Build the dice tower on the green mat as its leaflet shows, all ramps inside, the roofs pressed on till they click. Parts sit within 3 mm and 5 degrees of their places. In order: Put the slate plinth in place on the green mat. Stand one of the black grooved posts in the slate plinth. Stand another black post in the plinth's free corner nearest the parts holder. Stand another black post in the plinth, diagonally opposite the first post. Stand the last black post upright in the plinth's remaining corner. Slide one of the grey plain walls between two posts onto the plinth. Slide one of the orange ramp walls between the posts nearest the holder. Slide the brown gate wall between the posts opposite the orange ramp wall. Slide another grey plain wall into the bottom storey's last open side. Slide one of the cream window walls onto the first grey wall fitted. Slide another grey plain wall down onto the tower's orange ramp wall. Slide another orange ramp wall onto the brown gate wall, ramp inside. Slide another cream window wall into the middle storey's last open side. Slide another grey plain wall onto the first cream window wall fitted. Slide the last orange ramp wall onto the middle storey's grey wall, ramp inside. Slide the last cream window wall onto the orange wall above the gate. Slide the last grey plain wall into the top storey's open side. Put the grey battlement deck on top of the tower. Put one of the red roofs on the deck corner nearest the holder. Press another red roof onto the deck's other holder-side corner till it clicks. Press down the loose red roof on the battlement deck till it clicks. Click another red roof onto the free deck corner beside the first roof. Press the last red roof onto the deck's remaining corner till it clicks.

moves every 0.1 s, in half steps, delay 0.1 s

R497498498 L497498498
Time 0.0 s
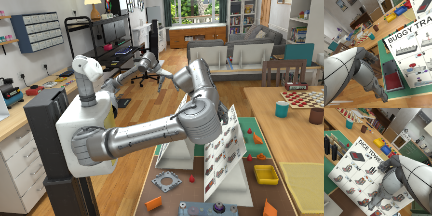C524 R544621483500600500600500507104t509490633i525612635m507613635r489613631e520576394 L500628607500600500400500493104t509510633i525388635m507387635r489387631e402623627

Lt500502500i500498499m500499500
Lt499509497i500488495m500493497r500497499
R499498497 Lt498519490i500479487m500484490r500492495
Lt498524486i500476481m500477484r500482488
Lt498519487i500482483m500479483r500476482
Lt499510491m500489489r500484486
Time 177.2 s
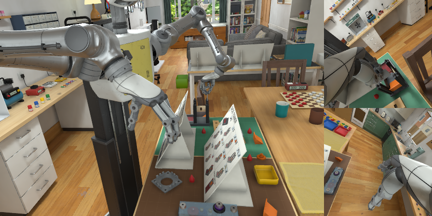C524 R489568374500600500587500451104t509490633i525612635m506613635r489613631e380514388 L562637607493600503598507480000t517459634i525443635m507443635r489454560e550523637

L496514502t496489496
L499518502499500502500t496489496m500503499
L499520502t496489496
L499520502t496489496
L497518501t496489496i499507497m499504498
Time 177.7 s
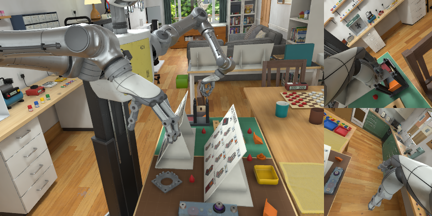C524 R489568374500600500587500451104t509490633i525612635m506613635r489613631e380514388 L562641608492600502598509480000t517459634i525443635m507443636r489454560e553526635

L497510501t496489496
Lt496489496i499506498
L497500501t496489496
Lt496489496
Lt496489496
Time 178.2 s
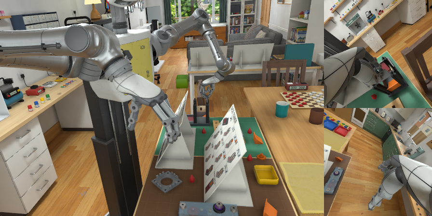C524 R489568374500600500587500451104t509490633i525612635m506613635r489613631e380514388 L562644608492600502598508480000t517459634i526443635m506443636r489454560e554527635

Lt496489496
L499512502t495489496
L499536502t495489496
L497556501t495489496
L497564501t495489496
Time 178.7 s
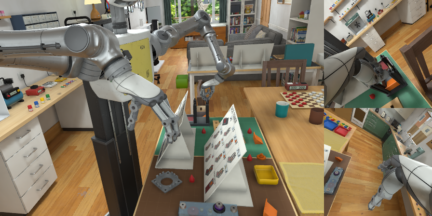C524 R489568374500600500587500451104t509490633i525612635m506613635r489613631e380514388 L562651608492600502598509480000t517459634i526443635m506443636r489454560e558532633

L500558500t495489496
L500550500t495489496
L497538501t495489496
L497524501t495489496m500504498e512512489
L497512501t495489496
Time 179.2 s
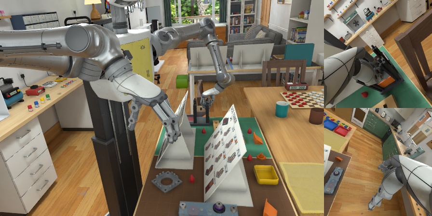C524 R489568374500600500587500451104t509490633i525612635m506613635r489613631e380514388 L562664608492600502598509480000t517459634i526443635m506443636r489454560e563540629

Lt495489496
Lt498495498i499503499m500502499
Lt500501500i500499500m499500500
Lm500499500
Li500499500m500499500
Lt500501500i500499500m500499500
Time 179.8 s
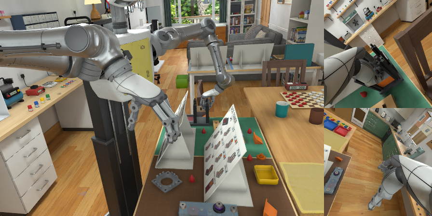C524 R489568374500600500587500451104t509490633i525612635m506613635r489613631e380514388 L562664607492600502598508480003t517460634i526442636m506442636r489454560e563540629

Li500498500m500498500
Lt499504500i500496500m500496500
Li500496500m500495500r500501502
Li500496500m500495500r500501505
Lt500500501r500501506
L499482502r500501506
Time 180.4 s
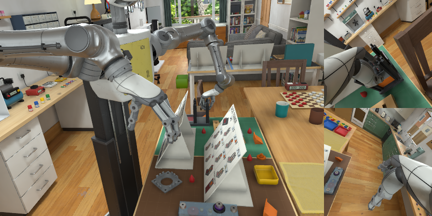C524 R489568374500600500587500451104t509490633i525612635m506613635r489613631e380514388 L562664607492600502598508480013t516465634i526436636m506436636r489455564e563540629

L499458502t500499500r500501505
L497436501r500501504
L498422499m500501500
L515426481t500502500i499498500m500499500
L535440456r500500501
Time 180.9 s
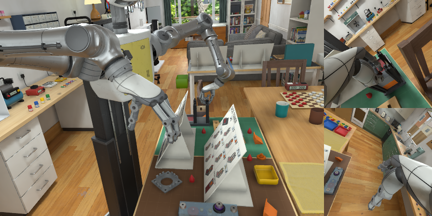C524 R489568374500600500587500451104t509490633i525612635m506613635r489613631e380514388 L562650607492600502598508480012t516464634i526435636m506435636r489456571e557530633

L555458433
L569472416500502500500
L576482409e559528443
L575486406499502502500e562530433
L575490406e560532429
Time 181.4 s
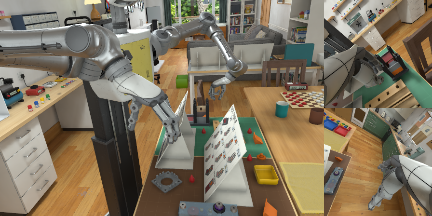C524 R489568374500600500587500451104t509490633i525612635m506613635r489613631e380514388 L579641587492600502597508479016t516465634i525434636m506434636r489456571e568534622

L573496409e555534426
L572508411501502498500e554538416
L572522411e553548408
L569542416e546556403
L563560422
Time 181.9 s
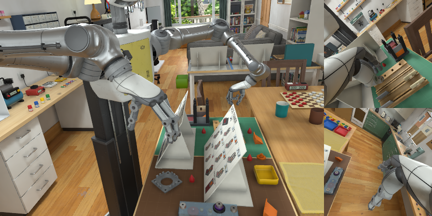C524 R489568374500600500587500451104t509490633i525612635m506613635r489613631e380514388 L600643562491600503597509478016t516466634i525434636m506434636r489456571e582546599

L558572428499502497500
L555578433
L550578437
L545578446499502497500
L530566465e489572400
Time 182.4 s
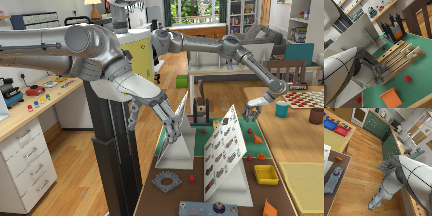C524 R489568374500600500587500451104t509490633i525612635m506613635r489613631e379513388 L615663543490599502597510477016t516466634i525434636m506434636r489456571e586569569

L510550488e487546439
L499530502
L497512505
hold
hold
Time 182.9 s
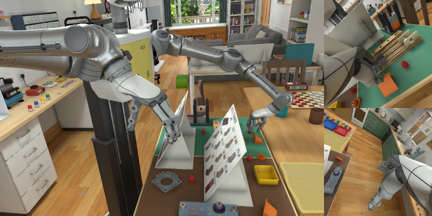C524 R488568374500600500587500451104t509490633i525612635m506613635r489613631e379513388 L618673539491600502597509477016t516466634i525434636m506434636r489456571e584575561

hold
hold
L498498503
L498498506
hold
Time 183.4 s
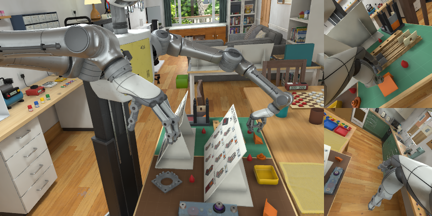C524 R489569374500600500587500451104t509490633i525612635m506613635r489613631e379513388 L618673539491600502597509477016t516466634i525434636m506434636r489456571e584575562

hold
hold
L498504499
L497512498
L496518500
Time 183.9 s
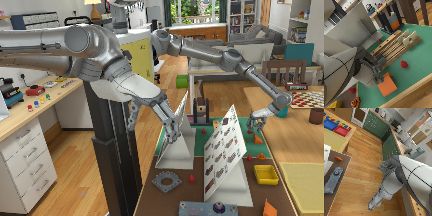C524 R489568374500600500587500451104t509490633i525612635m506613635r489613631e379513388 L618674539491600502597509477016t516466634i525434636m506434636r489456571e584577560

L497522501
L497522501
L496518502
L496510502
hold
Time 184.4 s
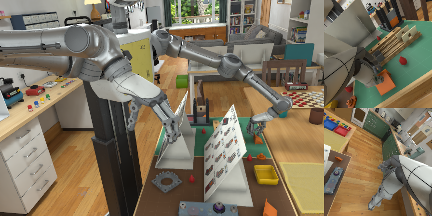C524 R489568374500600500587500451104t509490633i525612635m506613635r489613631e379513388 L618679539491600502597509477016t516466634i525434636m506434636r489456571e581582555

hold
Lt500498500i500502500m500503500
Lt501495500i500505500m500506500
Lt501495500i500505500
Lt501495500i500506500m500506499
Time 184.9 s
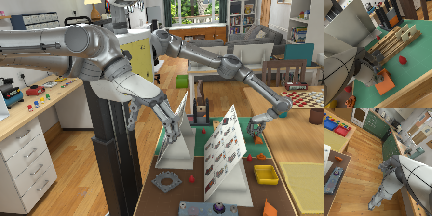C524 R489568374500600500587500451104t509490633i525612635m506613635r489613631e379513388 L618680539491600502597509477007t517461634i525438636m506439636r489456571e581582555

Lt501496500i500506499m500506499
Lt501496500i500506500
Lt500497499i500502499m500501499
Lt501491497i499504498m500503498r500500498
Lt502485494i498506497m500505497r500500497
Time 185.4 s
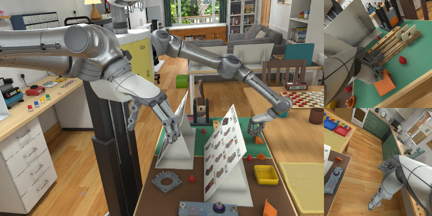C524 R489568374500600500587500451104t509490633i525612635m506613635r489613631e379513388 L618680539491600502597509477001t517459634i526442635m507442635r489456571e581582555

Lt501485494m500507496r500500497
L496496502t501485494i498508497m499508496r500500497
L496486502498500499500t501486495r500500497
L496476502t501486495m499507497r500500497
L498480503t501485495r500499497
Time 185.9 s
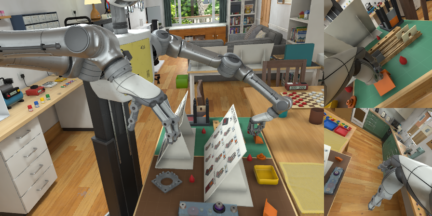C524 R489568374500600500587500451104t509490633i525612635m506613635r489613631e379513388 L618677539492600502597508477000t517458634i525442635m506443635r489456566e583579559

Lt501485495r500499497
Lt501485495r500499497
Lt501485495r500499497
L496494502t501485495
L489474510t501485495r500499499
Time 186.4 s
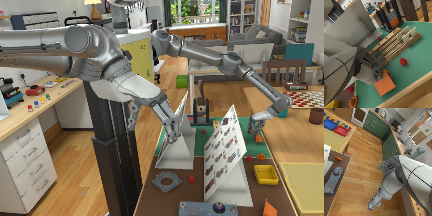C524 R489569374500600500587500451104t509490633i525612635m506613635r489613631e379513388 L618676539492600502597509477000t517458634i525442635m507443635r489455561e583579560

L481448519t501485495e519444555
L464426537t501485494e518418586
L447412552t501485494e509408608
L439404558499498502500t501485494e497408608
L438402560t501485495
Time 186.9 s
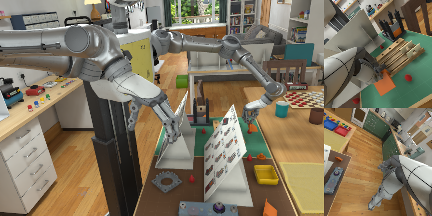C524 R489568374500600500587500451104t509490633i525612635m506613635r489613631e379513388 L608657549493600502597507477000t517458634i525442635m507443635r489454561e586556585

L439402558501498503500t501485495
L438406560t501485495
L431418565t501485495
L425432571501498503500t501485494i499508497
L416452579t501485494
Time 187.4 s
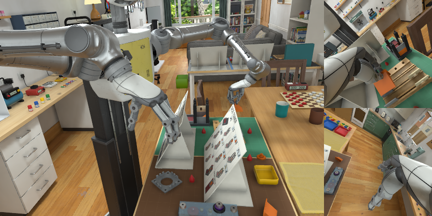C524 R489568374500600500587500451104t509490633i525612635m506613635r489613631e380513388 L590634565493600502597507478000t517458634i525442635m507443635r489454561e575536611

L410474584t501485494e442454575
L407488588501498503500t501485495
L408494586t501485495
L407498588t501485495
L407500588t501485494
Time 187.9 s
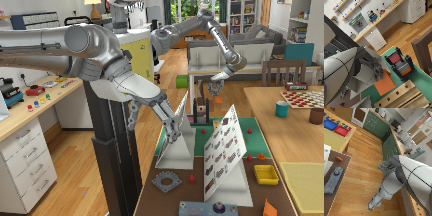C524 R489568374500600500587500451104t509490633i525612635m506613635r489613631e380514388 L566631588493600502597507479000t517458634i526442635m507443635r489454561e557525631

L407498588500498500500t501485494
L408498586t501485494
L418504575t501485495
L435514560t501485495
L463524535t501485495
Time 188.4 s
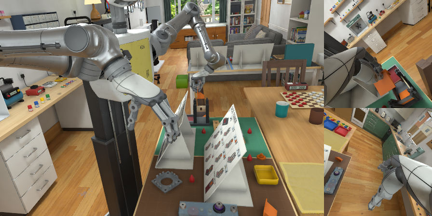C524 R488568374500600500587500451104t509490633i525612635m506613635r489613631e380514388 L544633609493600502598507480000t517458634i526442635m507443635r489454561e540516641

L485530512t501485494
L499522502t501485494
Lt501485494
Lt501485495
Lt501485495
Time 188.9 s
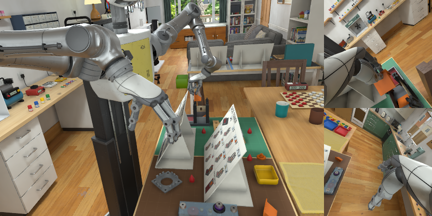C524 R489568374500600500587500451104t509490633i525612635m506613635r489613631e380514388 L542637611493600502598508480000t517458634i526442635m507443635r489454561e542518641

Lt501485495
Lt501485494
Lt501485494
L497502501501498498500t501485494
L497506501499496497500t501485495
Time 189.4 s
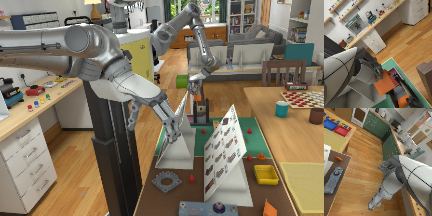C524 R489568374500600500587500451104t509490633i525612635m506613635r489613631e380514388 L542637611493600502598507480000t517458634i526442635m507443635r489454561e542518641

L496508502t501485495
L497512501499498497500t501485495
L499520502t501485494
L499522502t501485494
L500520500t501485494
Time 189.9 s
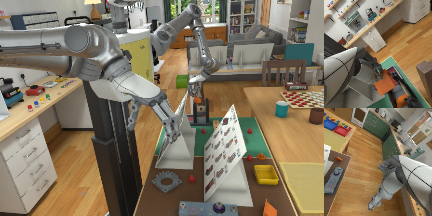C524 R489568374500600500587500451104t509490633i525612635m506613635r489613631e380514388 L542642611495600502598506482000t517458634i526442635m507443635r489454561e544520640

L499514502t501485495
Lt501485495
Lt501485495
Lt501485494
Lt501485494
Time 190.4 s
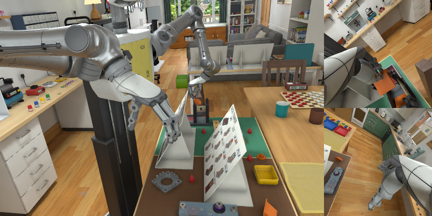C524 R489568374500600500587500451104t509490633i525612635m506613635r489613631e380514388 L542644611495600502598506482000t517458634i526442635m507443635r489454561e546521640

L498512499t501485494
L498534499t501485495
L499552502t501485495
L499562502t501485495
L499560502t501485494e537542479
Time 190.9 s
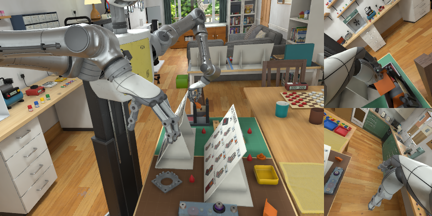C524 R489568374500600500587500451104t509490633i525612635m506613635r489613631e380514388 L542654611494600502598506482000t517458634i526442635m507443635r489454561e552529637

L497550501t501485494
L498536499t501485494
L496524502t501485495
L497512501t501485495
L499504502t501485495
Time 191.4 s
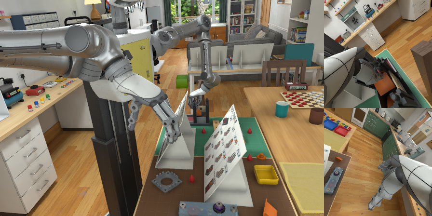C524 R489568374500600500587500451104t509490633i525612635m506613635r489613631e380514388 L542664611495600502598506482000t517458634i526442635m507443635r489454561e557536634

L499500502500500500500t500492498i499504499m500503499
Lt500500499i500501500m500501500
Lt500501500i500499500m500499500
hold
Lt500500499i500498500m500499500
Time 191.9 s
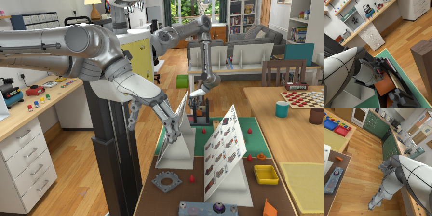C524 R489568374500600500587500451104t509490633i525612635m506613635r489613631e380514388 L542664611494600502598506482003t517460634i526441636m507442635r489454561e557536634

Lm500498500
Lt499504500i500496500m500496500
hold
hold
Lt500501500i500498500m500497500r500501503
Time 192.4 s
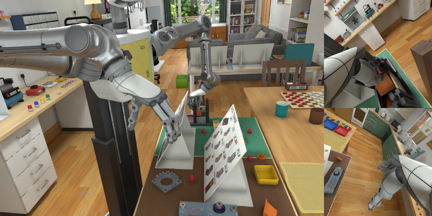C524 R489568374500600500587500451104t509490633i525612635m506613635r489613631e380514388 L542664611494600502598506482010t516464634i526437636m507438635r489454561e557536634

L498486499r500501506
L498462499r500501506
L499438502r500501506
L497424501r500501505
L516424494r500501503
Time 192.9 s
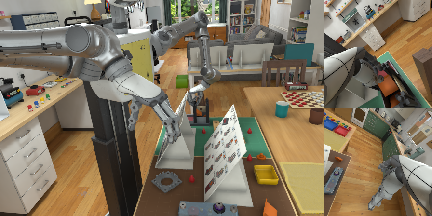C524 R489568374500600500587500451104t509490633i525612635m506613635r489613631e380514388 L542652611495600502598505482012t516464634i526436636m507435635r489456570e551527637

L544434483
L576450471501500503500r500500501
L598466463
L610482459
L614494457499500502500
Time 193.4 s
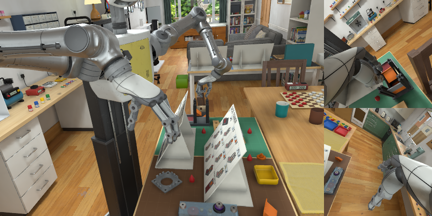C524 R489568374500600500587500451104t509490633i525612635m506613635r489613631e380514387 L563640603494600502598507482012t516464634i526436636m507435635r489456571e554526635

L605516459e569540445
L594544461500500500500
L584568466500500500500
L576586471
L566590476501500498500
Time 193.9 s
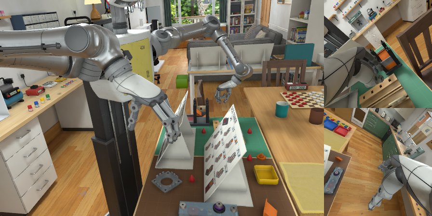C524 R489568374500600500587500451104t509490633i525612635m506613635r489613631e380514388 L588653593491600501598509483012t516464634i526436636m507435635r489456571e572541618

L554588480501500498500
L535574487
L515556495e518548461
L502532501
L497512501
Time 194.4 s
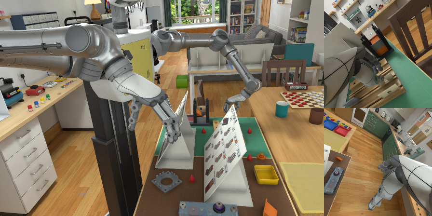C524 R489568374500600500587500451104t509490633i525612635m506613635r489613631e379514388 L597671589491600502598509483012t516464634i526436636m507435635r489456571e578557606

hold
hold
hold
L497506501
L497512501
L497518501
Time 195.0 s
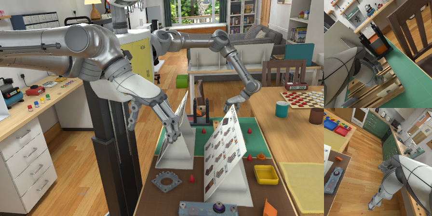C524 R489568374500600500587500451104t509490633i525612635m506613635r489613631e380514388 L597672589492600502598509483012t516464634i526436636m507435635r489456571e578558606

L497522501
L497522501
L499518502
L497510501
hold
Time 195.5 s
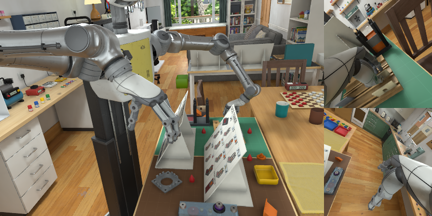C524 R489568374500600500587500451104t509490633i525612635m506613635r489613631e380514388 L597678589491600502598509483012t516464634i526436636m507435635r489456571e578562604

hold
Lt500499500i499502500m500502500
Lt501496501i499506500m500505500
Li500506500m500505500
Lt501495500i500506500m500505500
Lt501494500i500505500m500505500
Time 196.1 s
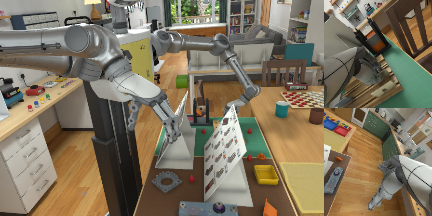C524 R489568374500600500587500451104t509490633i525612635m506613635r489613631e380514388 L597678590492600502598509483004t517461635i526441636m507440636r489456571e578562604

Lt500498499i500502499m500501499
Lt501493497i499504497m500502498r500500499
Lt501488495i498506497m500503497r500500497
Lt501486495i498507497m499505497
L500488500t501488496m499505498r500500497
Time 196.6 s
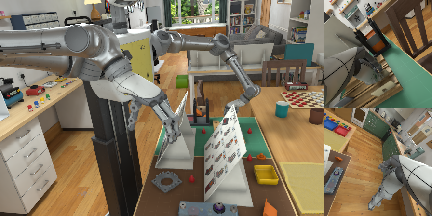C524 R489568374500600500587500451104t509490633i525612635m506613635r489613631e380514388 L597678590492600502598509483000t517458634i526442636m507442634r489456569e578562604

L498478499t501488496i498508497r500500497
L497476501t501488496r500500497
L497482501t501488496m500504498r500500497
L499488502t501488496r500499497
Lt501488496r500499497
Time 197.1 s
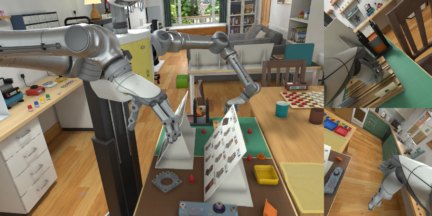C524 R489568374500600500587500451104t509490633i525612635m506613635r489613631e380514388 L597674589492600502598508483000t517458634i526443635m507443635r489456565e578559606

Lt500488496r500499497
Lt500488496
L496496500t500488496r500499498
L489476495500494500500t500488496
L479452489500486500500t500488496r500499499e494460520
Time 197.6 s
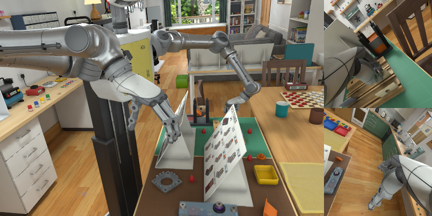C524 R489568374500600500587500451104t509490633i525612635m506613635r489613631e380514388 L596673589492600502598509483000t517458634i526443635m507443635r489454561e577557607

L461430475499472497500t500488496e487440535
L445416464499460497500t500488496e476428549
L435408458500454500500t500488496e466426552
L433406456500452500500t500488496
L434406455498452499500t500488496
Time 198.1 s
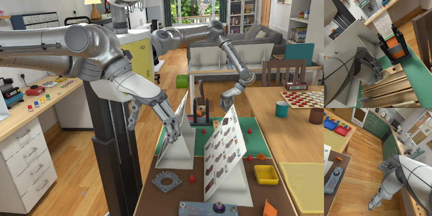C524 R489568374500600500587500451104t509490633i525612635m506613635r489613631e380514388 L584653580494600500599506515000t517458634i526443635m507443635r489454560e569537621

L434408455497452501500t500488496
L436414459497454501500t500488496
L443422463497458501500t500488496
L458440473496468502500t500488496
L473462483496480502500t500488496
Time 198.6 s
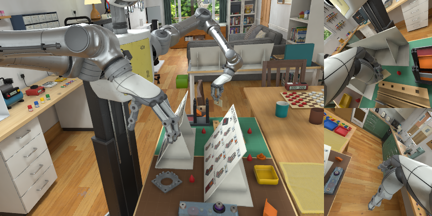C524 R489568374500600500587500451104t509490633i525612635m506613635r489613631e380514388 L568630569496600498585504553000t517458634i526443635m507443635r489454560e554523633

L488484492499490502500t500488496
L497494498t499488496
Lt499488496
L499498502497500501500t499488496
Lt499488496
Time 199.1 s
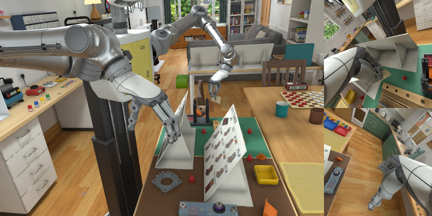C524 R489568374500600500587500451104t509490633i525612635m506613635r489613631e380514388 L566627568496600497581505558000t517458634i526443635m507443635r489454560e553522634

Lt499488496
Lt499488496 B500500501
Lt499488496 B503501509
Lt499488496 B507502523
Lt499488496 B512503538
